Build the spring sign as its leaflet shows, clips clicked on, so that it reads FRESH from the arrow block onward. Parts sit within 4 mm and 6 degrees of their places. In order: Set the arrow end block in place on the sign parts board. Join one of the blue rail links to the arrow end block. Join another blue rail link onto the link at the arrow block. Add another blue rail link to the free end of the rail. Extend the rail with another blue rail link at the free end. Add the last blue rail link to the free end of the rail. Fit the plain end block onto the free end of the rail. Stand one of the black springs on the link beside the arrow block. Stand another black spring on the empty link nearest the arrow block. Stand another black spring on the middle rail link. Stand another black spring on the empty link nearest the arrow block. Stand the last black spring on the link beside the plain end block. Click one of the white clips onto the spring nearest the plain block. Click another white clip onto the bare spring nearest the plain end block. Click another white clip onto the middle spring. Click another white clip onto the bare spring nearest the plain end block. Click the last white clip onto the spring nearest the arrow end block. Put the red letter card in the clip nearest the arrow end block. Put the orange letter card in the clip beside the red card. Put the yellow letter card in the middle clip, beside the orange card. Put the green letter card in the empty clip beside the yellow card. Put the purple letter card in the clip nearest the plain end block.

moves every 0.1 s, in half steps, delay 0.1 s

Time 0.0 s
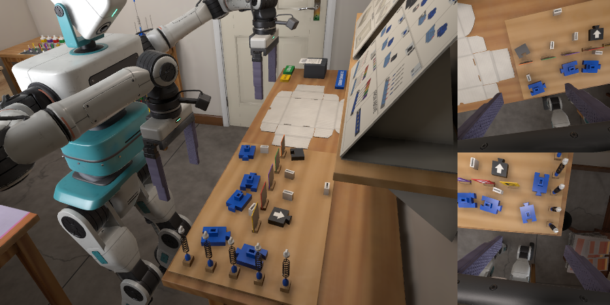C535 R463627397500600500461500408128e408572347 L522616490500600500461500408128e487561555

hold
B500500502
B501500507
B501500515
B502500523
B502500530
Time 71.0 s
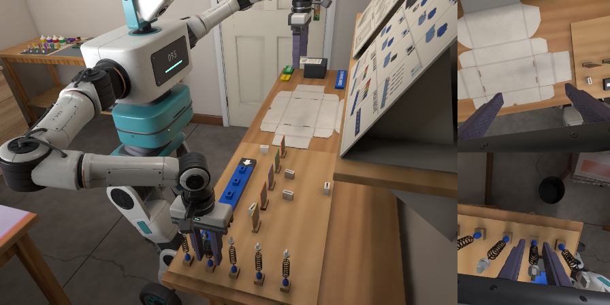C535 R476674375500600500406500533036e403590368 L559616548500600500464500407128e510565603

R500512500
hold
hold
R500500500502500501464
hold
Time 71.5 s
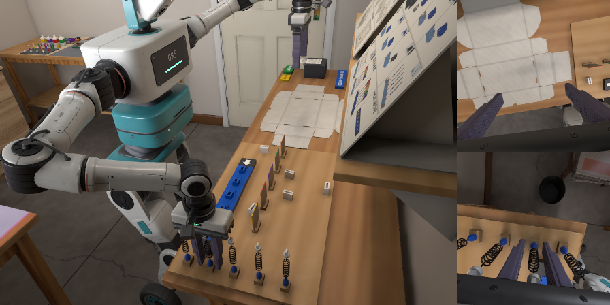C535 R476677375500600500406500533036e404590368 L559616548500600500464500407128e510565603

hold
hold
hold
hold
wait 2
R500482500
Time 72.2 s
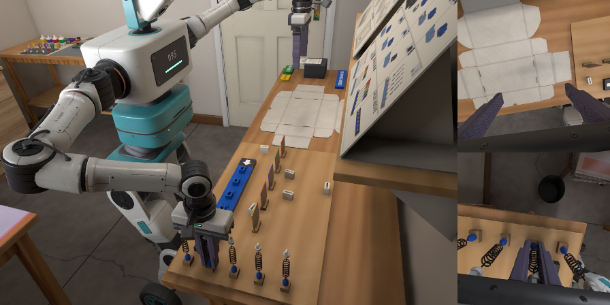C535 R476677375500600501406500533015e404590368 L559616548500600500464500407128e510565603

R500464500
R500452504
R502450513
R509462537
R518478565499500502500e531490499 Le501500498
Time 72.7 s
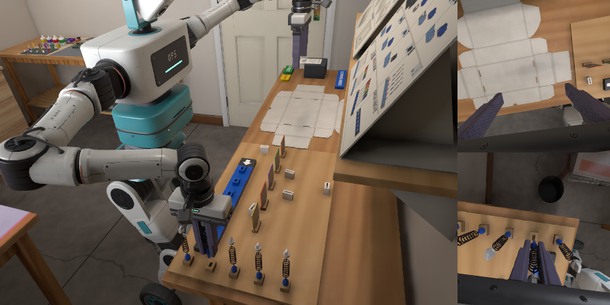C535 R477666379500600501406500533015e403588368 L559616548500600500464500407128e510565603

R525488587e548490500
R525494599e555496501
R525496603e560498504
R527496604e570500507
R528496605e576498512
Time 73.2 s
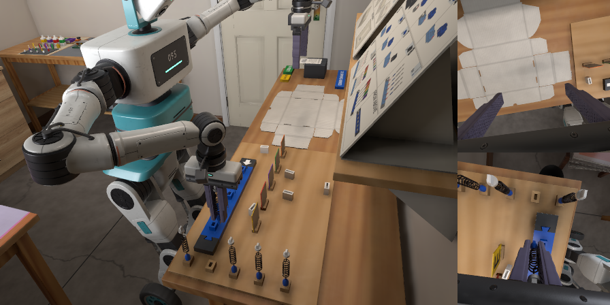C535 R484663406499600499406500534015e420587369 L559615548500600500464500407128e510564603

R527496604e580498517
R527496602e584496526
R527496602
R527494602
R527494604
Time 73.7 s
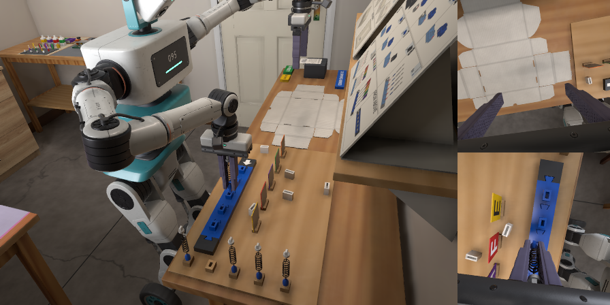C535 R491662435499600499406499533015e444586377 L559616548500600500464500407128e510565602

R525496603
R526498601
R526508597
R523518586501502498500e562506562
R514528556
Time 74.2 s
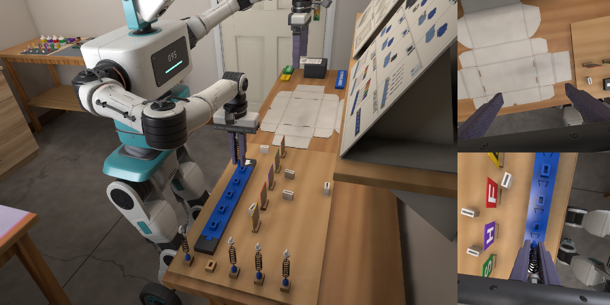C535 R498664462499600499406499534015e466587395 L559616548500600500464500407128e510565602

R506530526
R502520508
hold
hold
hold
R501504498500498500500
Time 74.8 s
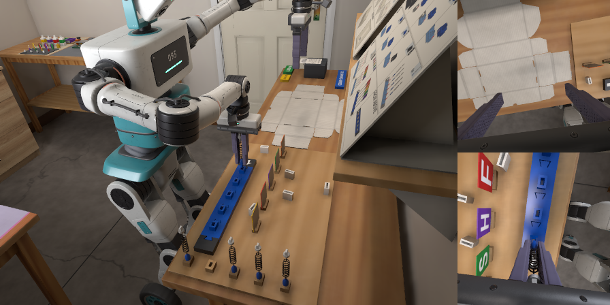C535 R499668465500600500406500534015e468590398 L559616548500600500464500407128e510565602

R503506499501496498500
R502510501
R500512500
R500516500
R500518500
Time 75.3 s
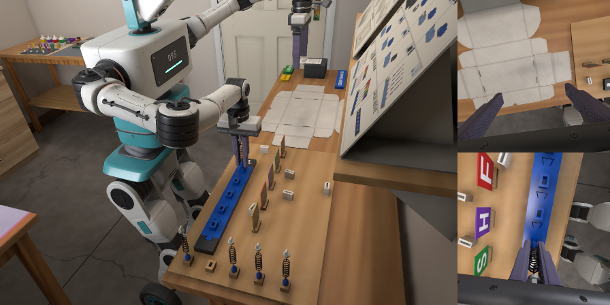C535 R499671465500600500406500533015e468591398 L559616548500600500464500407128e510565603

R500516500
R500508500
R500504500
R500502500
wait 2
R500502500500500500519
hold
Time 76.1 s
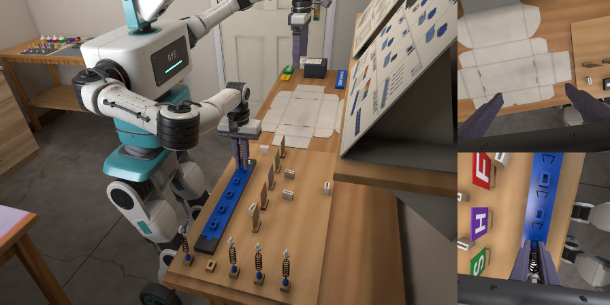C535 R499673465500600500406500533015e468592398 L559616548500600500464500407128e510565603

hold
hold
hold
hold
hold
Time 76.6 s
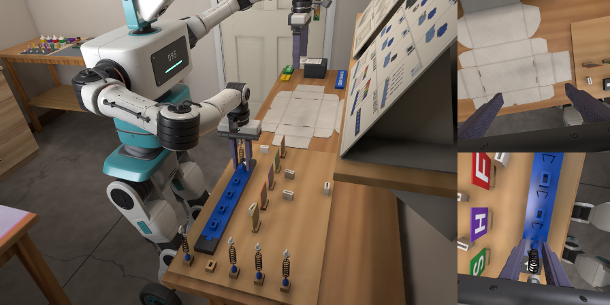C535 R499673465500600500406500533034e468593398 L559616548500600500464500407128e510565603

hold
hold
hold
R494496485
R489488471
R486472460
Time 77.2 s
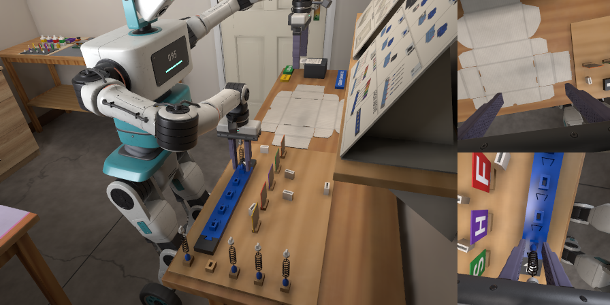C535 R498672462501600500405500533034e466592395 L559616548500600500464500407128e510565603

R485458453500500500503
R489454450
R493456450
R497468432
R498482409
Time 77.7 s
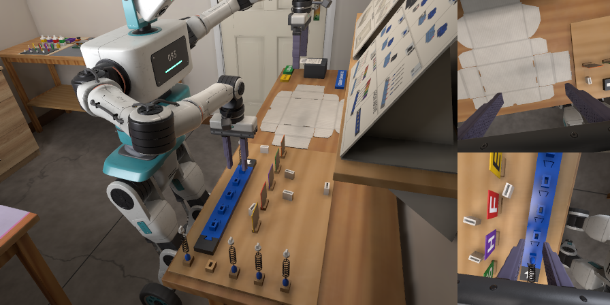C535 R496661447501600501405501533037e454586384 L559616548500600500464500407128e510565603

R497490400499502502500
R497492400
R498494401e437490469
R499496399
R498494398
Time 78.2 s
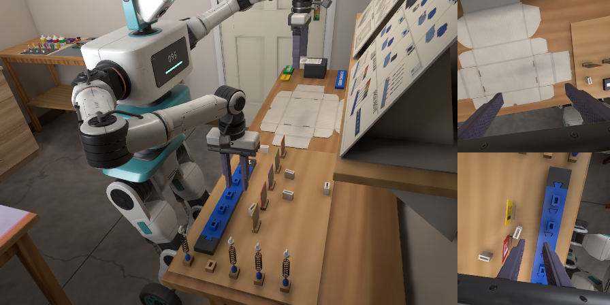C535 R495659419500600501406500533037e435584373 L559616548500600500464500407128e510566602

R498494398
R498496401
R498496401
R497498400
R496504404e473498494
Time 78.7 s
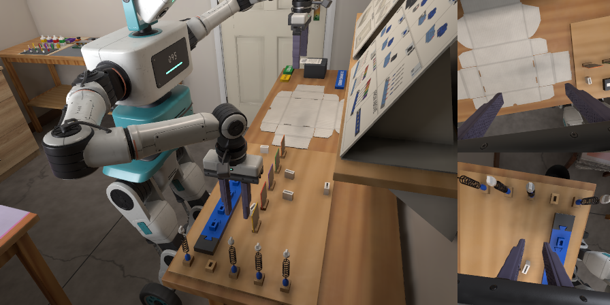C535 R495657391500600501406500533037e422586369 L559616548500600500464500407128e510565602

R498520426e486502497
R496538445e494508499
R490546453
R485544453
R484532459
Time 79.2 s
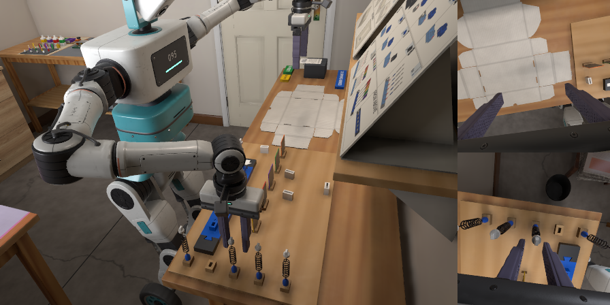C535 R492667374500600500406500533037e418588369 L559616548500600500464500407128e510565603

R488516468
R494506483
R498502495
hold
hold
R502512501499502502500
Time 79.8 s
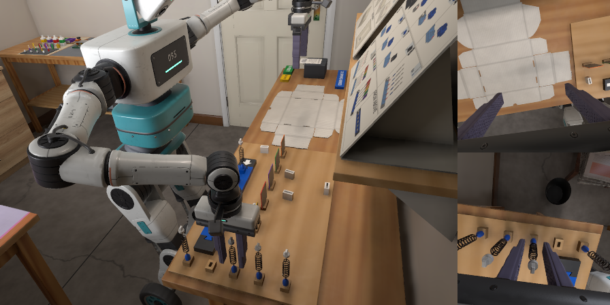C535 R491669369500600500406500533037e416589368 L559616548500600500464500407128e510565603

R502524501
R500532500500502500500
R498532499
R500522500
R500512500
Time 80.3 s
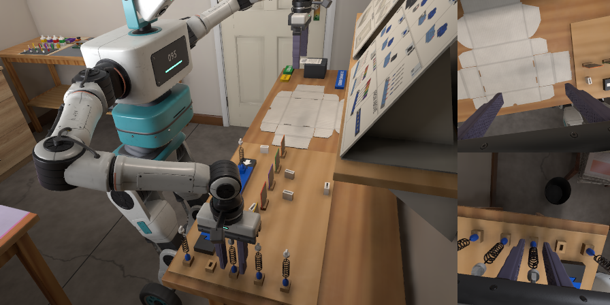C535 R491676370500600500406500535037e418591369 L559616548500600500464500407128e510565603

hold
hold
R502500501500500500463
hold
R500500500
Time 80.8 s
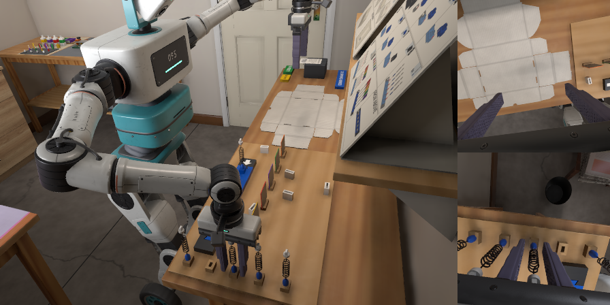C535 R491677370499600500406500535037e418591369 L559616548500600500464500407128e510565603

hold
hold
hold
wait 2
R500482500
R500464500
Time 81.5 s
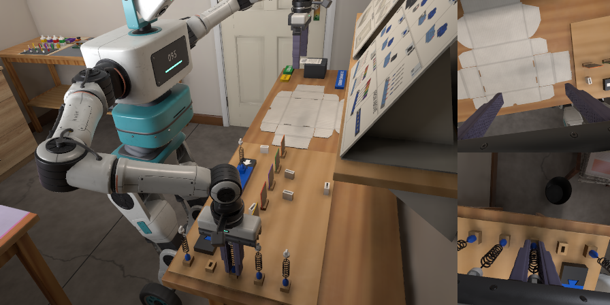C535 R491677370500600500406500535015e418591369 L559616548500600500464500407128e510565603

R500452504
R500450512
R502462538
R502478565
R503488589e515492502
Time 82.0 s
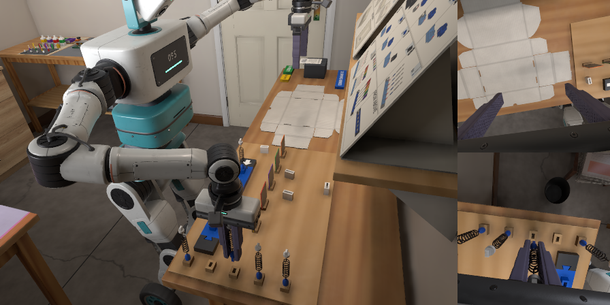C535 R491665376500600500406500535015e417588368 L559616548500600500464500407128e510565603

R503492600e524492502
R505496606e534496505
R504496608e541496509 Le498500499
R505494606
R505494606
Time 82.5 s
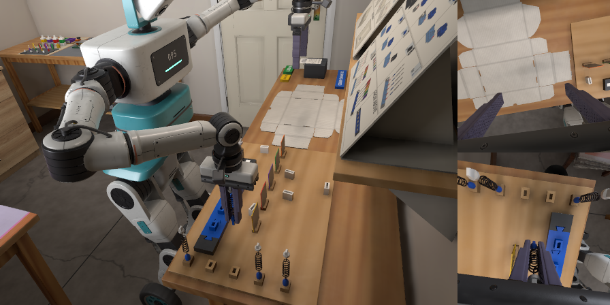C535 R492663404500600499406500535015e427586371 L559616548500600500464500407128e510564602

R505496606
R503496605
R503496605
R503498605e574496539
R504506599e572500543
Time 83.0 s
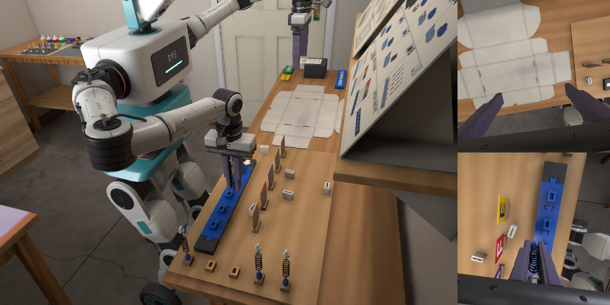C535 R493662433499600499406500535015e446586379 L559616548500600500464500407128e510564602

R504518587e563508542
R502528558
R501530526
R501518507
R499506502
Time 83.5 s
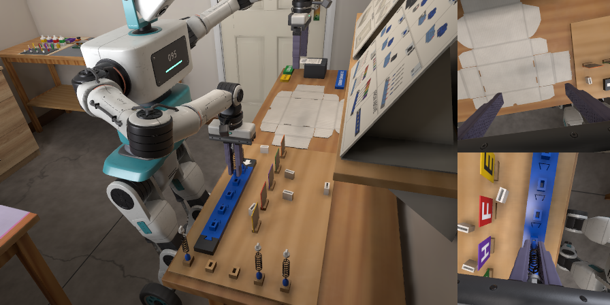C535 R493668450499600500406499535015e456589386 L559616548500600500464500407128e510564602

hold
hold
R502504501500498500500
R502506501498496499500
R502510501
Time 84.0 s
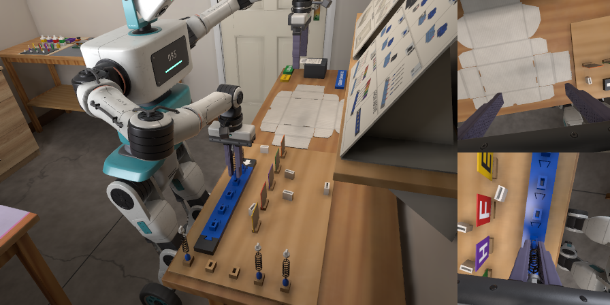C535 R493669450500600500406500534015e457589386 L559616548500600500464500407128e510564602

R500512500
R500516500
R500518500
R500514500
R500508500
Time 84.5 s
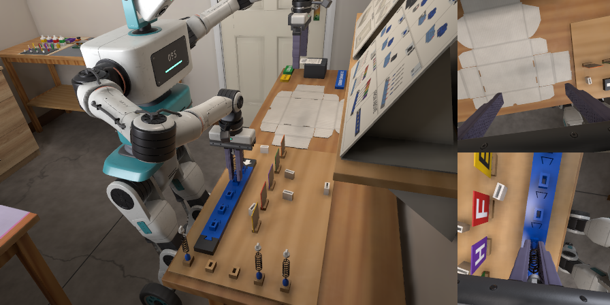C535 R493673450500600499406500533015e457592386 L559616548500600500464500407128e510564602

hold
hold
R500502500500500500519
hold
hold
hold
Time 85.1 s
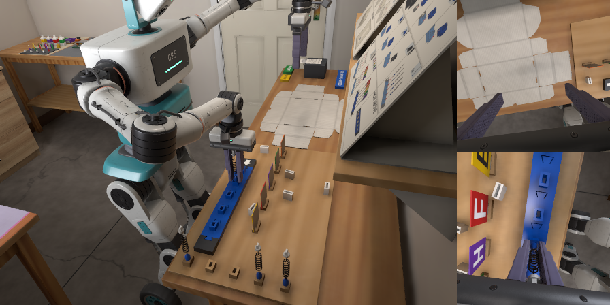C535 R493673450500600499406500533034e457592386 L559616548500600500464500407128e510564603

hold
hold
R495496484
R489488466
R485470457
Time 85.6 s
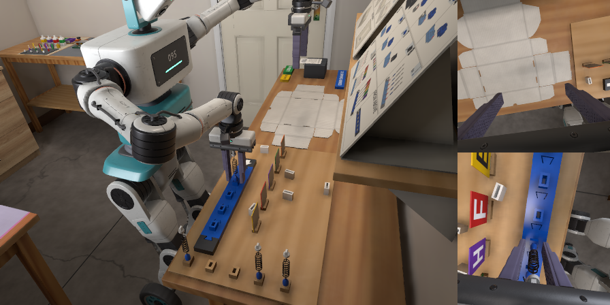C535 R493673448500600499406500533034e454591384 L559616548500600500464500407128e510564603

R484456454500500500503
R480456454
R477464451
R469482432
R460498416502500501500
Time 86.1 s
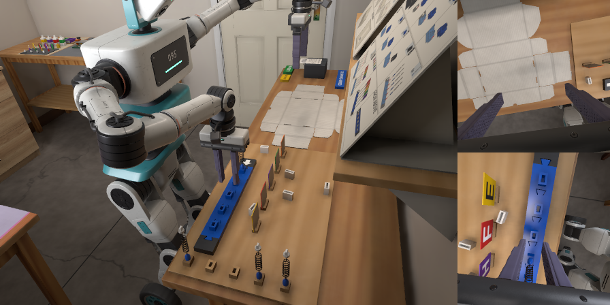C535 R487663434500600499406501533034e438586374 L559616548500600500464500407128e510564603

R453508407
R454512406e397502475
R456514407e401500484
R454514406e404502492 Le503506499
R454514406
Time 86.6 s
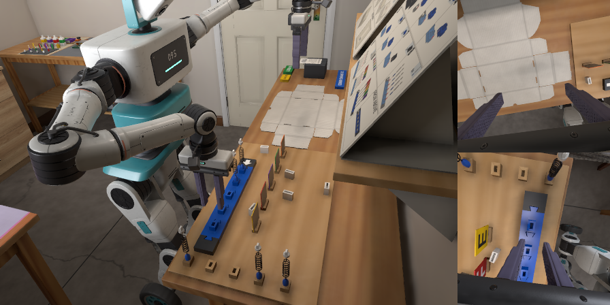C535 R475665408500600501406500533037e409587368 L559616548500600500464500407128e510564603

R456512407
R457512409
R461512418
R471510438
R480506459
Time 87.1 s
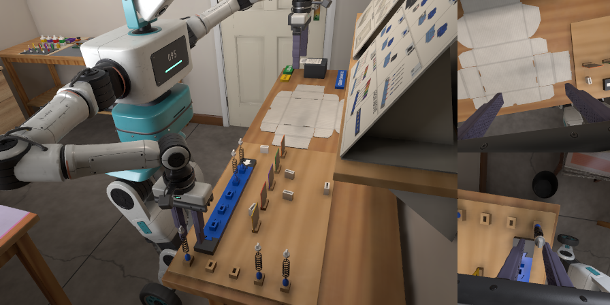C535 R463669384500600501406500533037e390588370 L559616548500600500464500407128e510565603

R491502479
hold
hold
hold
R500512500500502500500
